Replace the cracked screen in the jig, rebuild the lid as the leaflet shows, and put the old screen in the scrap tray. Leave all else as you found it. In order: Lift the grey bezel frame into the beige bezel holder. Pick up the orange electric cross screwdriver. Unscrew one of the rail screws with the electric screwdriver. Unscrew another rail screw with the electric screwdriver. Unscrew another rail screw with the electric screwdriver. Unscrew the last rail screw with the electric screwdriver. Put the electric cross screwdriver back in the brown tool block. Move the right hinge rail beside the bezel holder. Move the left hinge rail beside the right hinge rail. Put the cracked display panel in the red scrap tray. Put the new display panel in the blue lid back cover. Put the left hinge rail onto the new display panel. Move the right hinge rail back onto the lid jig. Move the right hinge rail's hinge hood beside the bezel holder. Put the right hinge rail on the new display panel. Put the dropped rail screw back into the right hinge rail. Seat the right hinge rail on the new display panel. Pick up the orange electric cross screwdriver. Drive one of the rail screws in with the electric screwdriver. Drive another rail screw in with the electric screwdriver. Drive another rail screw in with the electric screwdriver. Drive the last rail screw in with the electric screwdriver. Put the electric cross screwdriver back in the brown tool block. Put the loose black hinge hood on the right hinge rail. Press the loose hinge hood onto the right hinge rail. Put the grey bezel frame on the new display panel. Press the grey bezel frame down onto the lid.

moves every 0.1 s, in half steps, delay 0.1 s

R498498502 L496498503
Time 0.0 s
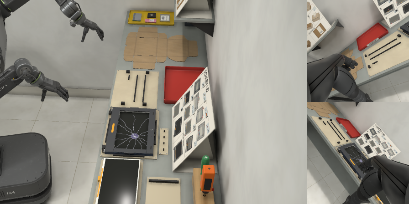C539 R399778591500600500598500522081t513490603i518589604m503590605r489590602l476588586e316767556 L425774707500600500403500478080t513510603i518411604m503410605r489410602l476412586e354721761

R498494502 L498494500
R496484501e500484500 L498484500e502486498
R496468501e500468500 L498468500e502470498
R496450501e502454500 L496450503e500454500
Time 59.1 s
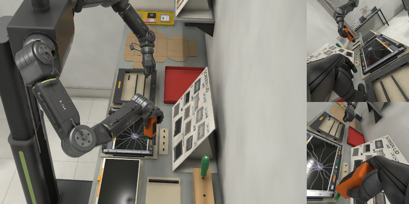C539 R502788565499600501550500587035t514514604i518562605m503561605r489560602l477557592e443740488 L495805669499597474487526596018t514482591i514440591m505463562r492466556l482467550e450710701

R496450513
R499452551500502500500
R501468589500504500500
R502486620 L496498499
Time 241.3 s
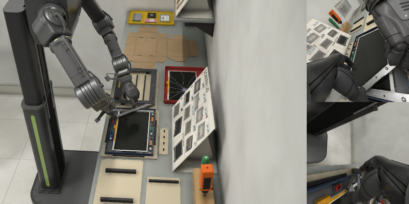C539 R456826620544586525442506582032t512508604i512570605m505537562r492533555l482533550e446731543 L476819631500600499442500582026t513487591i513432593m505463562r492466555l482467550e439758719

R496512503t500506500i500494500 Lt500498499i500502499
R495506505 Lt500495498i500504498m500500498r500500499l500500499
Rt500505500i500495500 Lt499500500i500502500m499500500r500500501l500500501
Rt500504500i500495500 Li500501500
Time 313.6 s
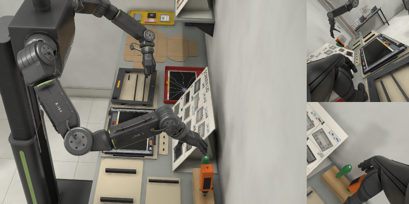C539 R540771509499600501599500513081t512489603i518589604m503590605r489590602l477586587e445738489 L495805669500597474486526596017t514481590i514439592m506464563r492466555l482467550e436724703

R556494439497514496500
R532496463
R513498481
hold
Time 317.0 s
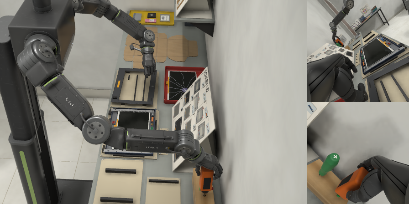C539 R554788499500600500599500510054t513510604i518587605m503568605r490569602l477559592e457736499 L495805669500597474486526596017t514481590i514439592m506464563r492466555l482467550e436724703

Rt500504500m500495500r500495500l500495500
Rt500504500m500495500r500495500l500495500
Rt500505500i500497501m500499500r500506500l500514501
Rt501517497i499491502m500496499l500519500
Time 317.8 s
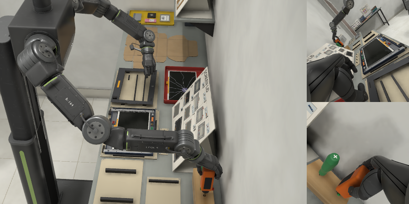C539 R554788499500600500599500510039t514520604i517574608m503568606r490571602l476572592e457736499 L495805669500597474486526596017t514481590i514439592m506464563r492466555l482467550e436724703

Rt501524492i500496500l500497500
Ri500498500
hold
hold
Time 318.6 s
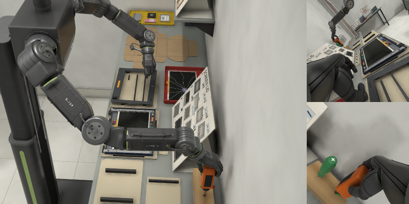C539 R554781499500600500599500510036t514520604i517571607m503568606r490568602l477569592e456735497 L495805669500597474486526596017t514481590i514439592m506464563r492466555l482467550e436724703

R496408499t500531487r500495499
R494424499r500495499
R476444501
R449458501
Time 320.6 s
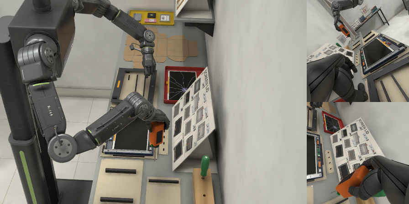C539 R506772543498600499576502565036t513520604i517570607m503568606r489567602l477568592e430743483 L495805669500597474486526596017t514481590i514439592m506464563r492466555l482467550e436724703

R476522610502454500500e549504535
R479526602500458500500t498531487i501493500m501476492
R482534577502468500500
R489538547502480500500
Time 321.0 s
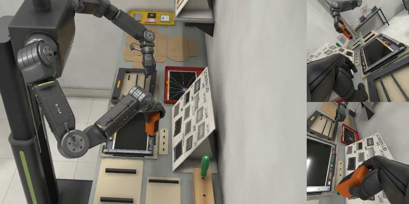C539 R502777561498600499556502583036t513520604i517570607m503568606r489567602l477568592e437745490 L495805669500597474486526596017t514481590i514439592m506464563r492466555l482467550e436724703

R492530520
R495516505
hold
hold
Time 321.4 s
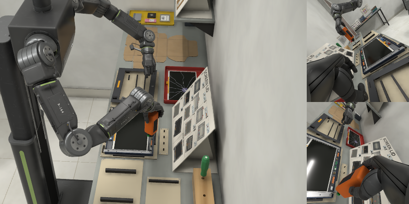C539 R501782566498600499551502586036t512520604i518570607m503568606r489567602l477568592e438747494 L495805669500597474486526596017t514481590i514439592m506464563r492466555l482467550e436724703

hold
R499504496
R499510494
R499514494
R497516494
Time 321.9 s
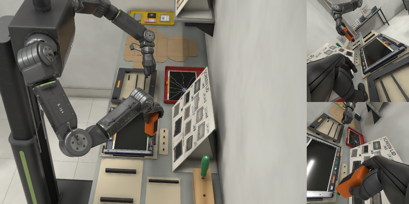C539 R501783565498600500551502586036t512520604i518570607m503568606r489567602l477568592e438747494 L495805669500597474486526596017t514481590i514439592m506464563r492466555l482467550e436724703

R497516496
R498518498
R498520498
hold
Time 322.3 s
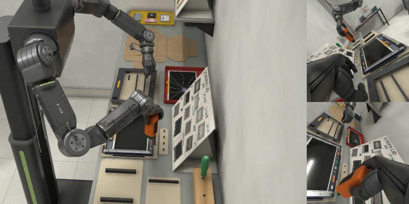C539 R501785565499600500551501586036t511520604i518570607m503568606r489568602l477568592e438747494 L495805669500597474486526596017t514481590i514439592m506464563r492466555l482467550e436724703

Rt505533486i499491500m501482496
hold
hold
hold
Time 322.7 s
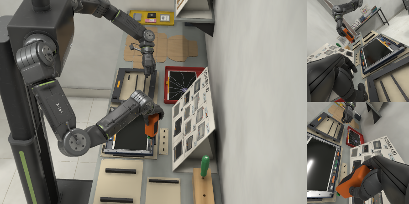C539 R501785565499600500551501586036t513520604i517570607m503568606r489568602l477568592e438747494 L495805669500597474486526596017t514481590i514439592m506464563r492466555l482467550e436725703

hold
hold
hold
hold
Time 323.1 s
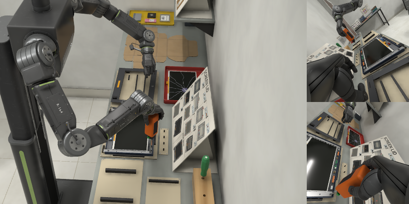C539 R501785565499600500551501586036t514521604i517570607m503568606r489567602l477568592e438747494 L495805669500597474486526596017t514481590i514439592m506464563r492466555l482467550e436725703

hold
hold
hold
hold
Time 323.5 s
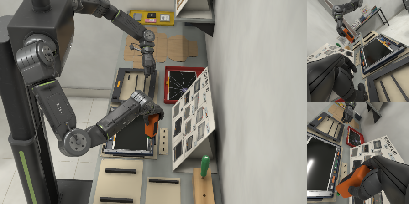C539 R502785565499600500551501586036t514521604i517570607m503568606r489567602l477568592e438748494 L495805669500597474486526596017t514481590i514439592m506464563r492466555l482467550e436725703

hold
L500498498
hold
hold
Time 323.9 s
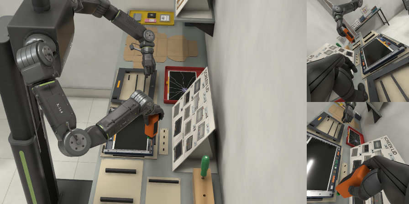C539 R502785565499600500551501586036t514521604i517570607m503568606r489567602l477568592e438748494 L495805669500597474486526596017t514481590i514439592m506464563r492466555l482467550e436725703

hold
hold
hold
hold
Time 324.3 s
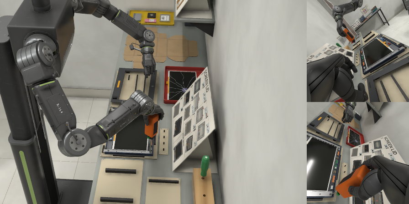C539 R501785565499600500551501586036t514521604i517570607m503568606r489567602l477568592e438748494 L495805669500597474486526596017t514481590i514439592m506464563r492466555l482467550e436725703

hold
hold
hold
hold
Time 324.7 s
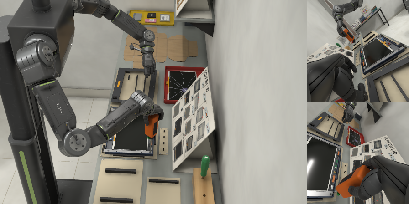C539 R501785565499600500551501586036t514521604i517570607m503568606r489567602l477568592e438748494 L495805669500597474486526596017t514481590i514439592m506464563r492466555l482467550e436725703

hold
Rt508533486r500494499
Rt513533486i499494499
Rt518534486i499497500m499481495r499492500
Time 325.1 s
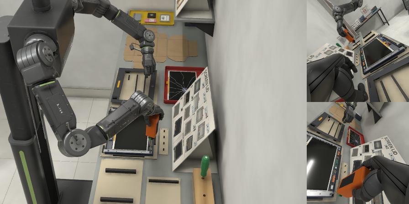C539 R501785565499600500550501587035t503520603i517567607m505569606r490572602l477568592e438748494 L495805669500597474486526596017t514481590i514439592m506464563r492466555l482467550e436724703

R498510498t522535486r499492500
Rt525536485i499499500
Rt526536485r499492500
hold
R498510498498500502500
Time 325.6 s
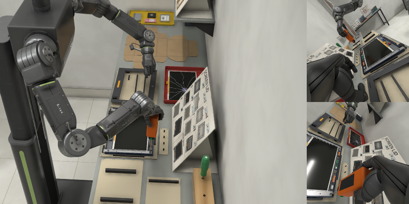C539 R501786565499600500549500587035t500519602i517566607m507569606r490573602l477568592e438747494 L495805669500597474486526596017t514481590i514439592m506464563r492466555l482467550e436724703

R496508499498492502500
R496506499498482502500i498497500m496480495
R496504499498472500500
R496500499500464500500
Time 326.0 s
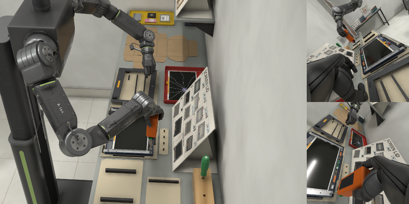C539 R501785565498600500541501591036t504519603i517567607m506569606r488572602l477568592e440746494 L495805669500597474486526596017t514481590i514439592m506464563r492466555l482467550e436724703

R496498499500462500500
R496496499500464502500
R496496499500468502500t517535484i499493499m498480495r501494499
R496494499500474500500
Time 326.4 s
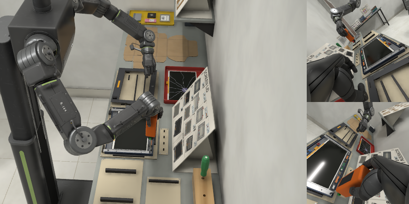C539 R501785565498600499521501598036t512520604i516569607m504569606r488569602l477568592e443744494 L495805669500597474486526596017t514481590i514439592m506464563r492466555l482467550e436724703

R496492499500478500500e520486500
R496490499500482500500t511533484i500491499r501495499e522482498
R498490498500482500500e522480498
R498490500502482500500t507532485r502495499e520482500
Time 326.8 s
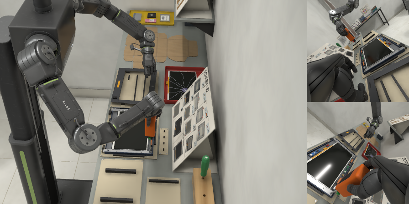C539 R501785564498600498505502600036t519521604i515570607m502569606r487566602l477568592e446742494 L495805669500597474486526596017t514481590i514439592m506464563r492466555l482467550e436724703

R498492500502482500500e520482500
R498492498502480500500t503531486i501489500m500482496r502498500e522482500
R498494498500480498500e522482500 Le508496499
R498494498500482498500t499531487r501500500
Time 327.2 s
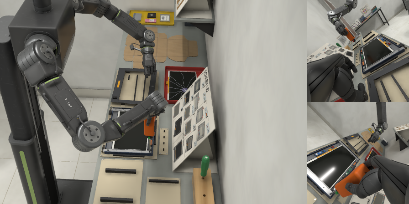C539 R501784565498600499492501600034t523522604i515571606m502567606r488564602l477568592e450739494 L495805669500597474486526596017t514481590i514439592m506464563r492466555l482467550e436724703

R498492498500486500500e518482501
R497490496t496530487i502489500m501484496e514484499
R497490496500496500500t495530487r501499500e510488498
Rt494530487i503488500m502485496e504494499
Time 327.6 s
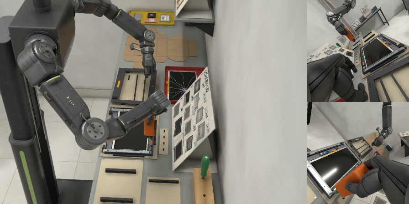C539 R501784564499600498483502598033t524522604i514571607m501566606r489564602l477568592e453736494 L495805669500597474486526596017t514481590i514439592m506464563r492466555l482467550e437723703

R498498498t493530487
hold
Rt494531486m501483495r500497500
R496494501t494531486i503489499r500495499
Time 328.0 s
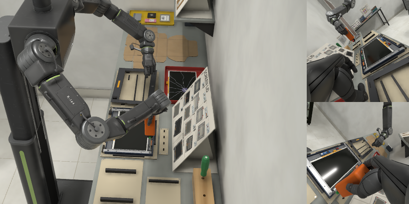C539 R501783564499600498482502598035t520522604i515571607m502567606r490566602l477568592e453736494 L495805669500597474486526596017t514481590i514439592m506464563r492466555l482467550e437723703

R496478511502504500500e510488498
R497464527502508500500e520478500
R499466561502520500500e528486517
R502478595500530500500e530502541
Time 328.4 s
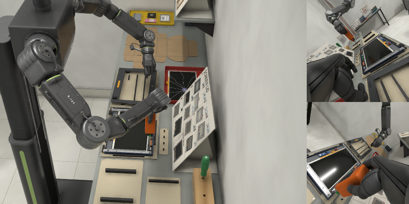C539 R501781566499600498484501599035t517521604i516570607m502568606r489566602l477568592e454734494 L495805669500597474486526596017t514481590i514439592m506464563r492466555l482467550e437723703

R500488618502536500500t496532486i502490500e530516563
R502490628502538498500e530520574
R500492630502540498500
R500492630502540498500
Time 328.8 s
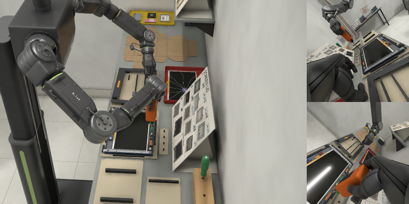C539 R502779584498600498503502600036t516521604i516570607m502568606r489567602l477568592e459735502 L495805669500597474486526596017t514481590i514439592m506464563r492466555l482467550e437723703

R498492631504540497500t496532486
R500492630504540497500
R500492630504540497500
R500492630502540498500
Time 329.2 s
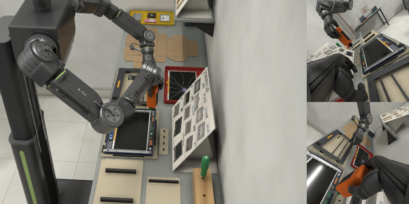C539 R502778606498600499526501597036t514521604i517570607m502568606r489567602l477568592e463739518 L495805669500597474486526596017t514481590i514439592m506464563r492466555l482467550e437723703

R499494626501540496500
R498498616501538496500e503494611
R498514586501528496500e505486580
R498526551504516497500e509484545
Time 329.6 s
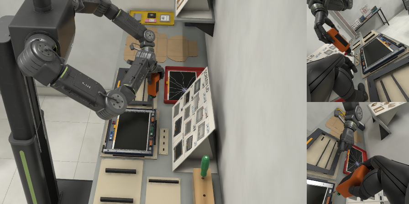C539 R503778630499600500549501587036t513521604i517570607m502568606r489568602l477568592e465739542 L495805669500597474486526596017t514481590i514439592m506464563r492466555l482467550e437723703

R497526519e506490519
R498514502
hold
hold
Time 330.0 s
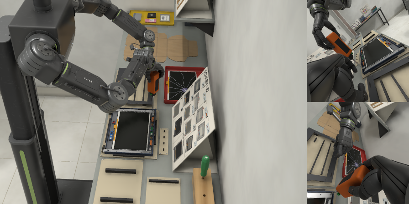C539 R503782635500600501553499585036t513521604i517570607m502568606r489568602l477568592e465738543 L495805669500597474486526596017t514481590i514439592m506464563r492466555l482467550e437723703

hold
hold
hold
L497496496
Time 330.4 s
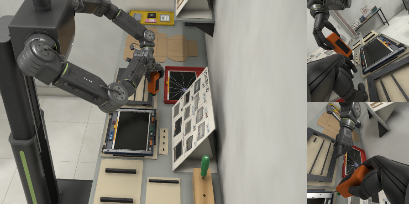C539 R503782635500600501553499585036t513521604i517570607m502568606r489568602l477568592e465738543 L495805669500597474486526596017t514481590i514439592m506464563r492466555l482467550e437723703

hold
hold
hold
R497504496
R497510496t500532485r500494499e506494501
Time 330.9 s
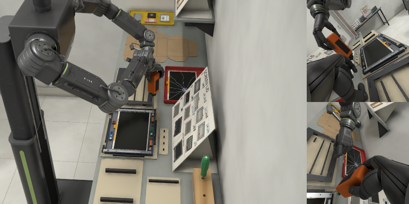C539 R503782635500600501553499585036t513521604i517570607m502568606r489568602l477568592e465738543 L495805669500597474486526596017t514481590i514439592m506464563r492466555l482467550e437723703

R497516496e508490500
R497516496e511488502
R497516496e509490502
R497518496e507492503
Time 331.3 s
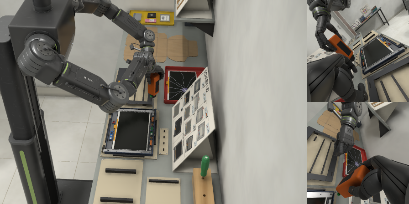C539 R503784635500600501553499585036t513520604i517570607m502568606r489568602l477568592e466737543 L495805669500597474486526596017t514481590i514439592m506464563r492466555l482467550e437723704

hold
R499516494498502500500
hold
hold
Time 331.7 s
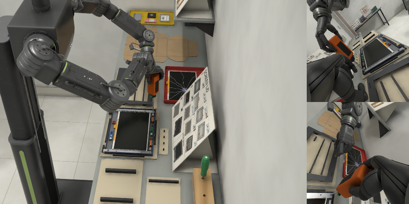C539 R503785635501600502553498585036t513521604i517570607m502568606r489568602l477568592e467736543 L495805669500597474486526596017t514481590i514439592m506464563r492466555l482467550e437723703

R499516494
hold
hold
Rt504532486i500490499m502481495r501495500
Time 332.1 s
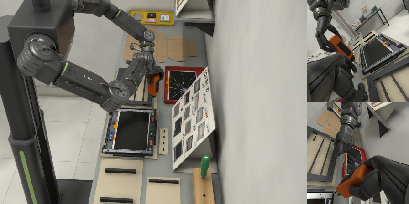C539 R503785635501600502554498584036t513521604i517570607m502568606r489568602l477568592e467736543 L495805669500597474486526596017t514481590i514439592m506464563r492466555l482467550e437724703

hold
hold
hold
Rt499532487
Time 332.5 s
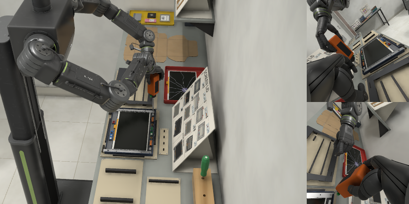C539 R503785635501600502554498584036t516521603i516570606m503568606r489567602l477568592e467736543 L495805669500597474486526596017t514481590i514439592m506464563r492466555l482467550e437724703

hold
hold
hold
hold
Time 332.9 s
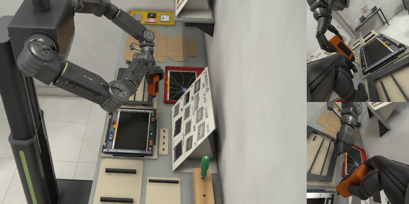C539 R503785635501600502554498584036t516521604i516570606m503568606r489567602l477568592e467736543 L495805669500597474486526596017t514481590i514439592m506464563r492466555l482467550e437723703

hold
Rt498532487i501490500
hold
hold
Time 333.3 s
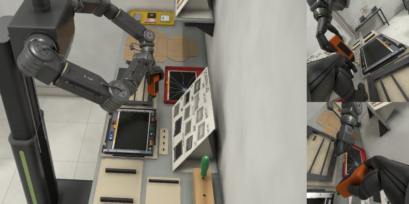C539 R503785635501600501554498584036t516521604i516570606m503568606r489567602l477568592e467736543 L495805669500597474486526596017t514481590i514439592m506464563r492466555l482467550e437723703

hold
hold
hold
hold
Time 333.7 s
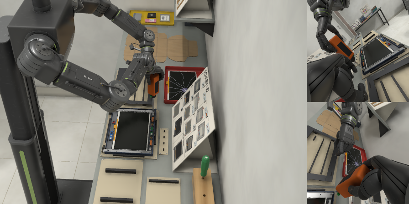C539 R503785635501600501554498584036t515521604i517570607m503568606r489567602l477568592e467736543 L495805669500597474486526596017t514481590i514439592m506464563r492466555l482467550e437723703

Rt498532487i501490500
hold
hold
Rt503533486i501492499r500494499
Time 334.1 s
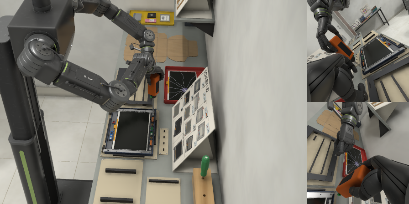C539 R503786635501600501553498584036t510520604i517569607m503569606r490570602l477568592e467736543 L495805669500597474486526596017t514481590i514439592m506464563r492466555l482467550e437723703

hold
Rt508533487r500493499
Rt511533487i500494500
Rt514533486i500496500r500492500
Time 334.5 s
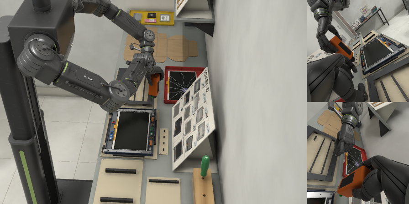C539 R503786635501600501553498585035t503520603i519567606m505569606r490573602l477568592e467736543 L495805669500597474486526596017t514481590i514439592m506464563r492466555l482467550e437723703

Rt517534486i499497500m498480495
Rt520534486
Rt522535486
Rt524535485m496479495
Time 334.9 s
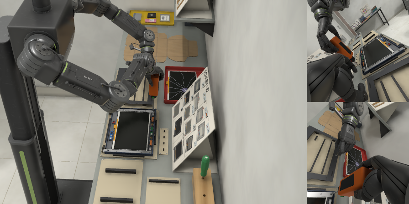C539 R503786635501600502552498585035t499520602i518566607m506569606r490573602l477568592e467736543 L495805669500597474486526596017t514481590i514439592m506464563r492466555l482467550e437723703

R499508496498500502500t525536484r499492499
R499506496498490502500e514480501
R499504496498480500500
R499502494498470500500
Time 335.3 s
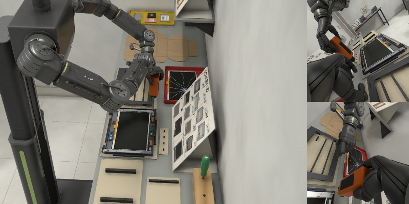C539 R503786635501600502549498587035t501520603i518566607m505570606r489573602l477568592e468735543 L495805669500597474486526596017t514481590i514439592m506464563r492466555l482467550e437723703

R499500494498464500500e517474503
R499498496498462502500t521535484i498495500
R499496496498464500500
R497494496500468500500
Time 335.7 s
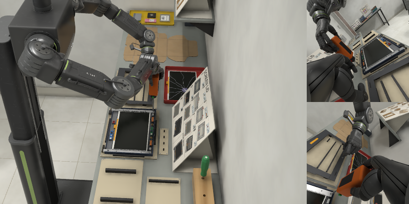C539 R503786634500600501529499596036t510520604i518569607m504570606r488571602l477568592e471730542 L495805669500597474486526596017t514481590i514439592m506464563r492466555l482467550e437723704

R497492496500474500500t514534484i499491499m499479495r501494500
R497490496500478500500 L495498497
R497488496500480500500t510532485m499480495r501495500
R497490496500482500500
